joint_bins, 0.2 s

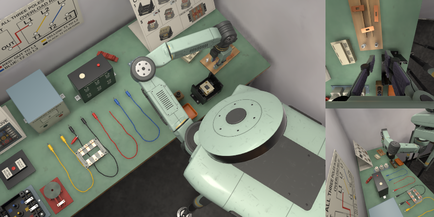R joints 12 107 81 113 71 92 -17, 366 -411 119, -1 1 -100, -94 33 1, 26. Torso joints 618. Base. Camera 180 390 1623, 17 -30 -94, -84 -54 2

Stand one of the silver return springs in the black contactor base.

135 124 136 120 135 124 131 55 128 128 128 128
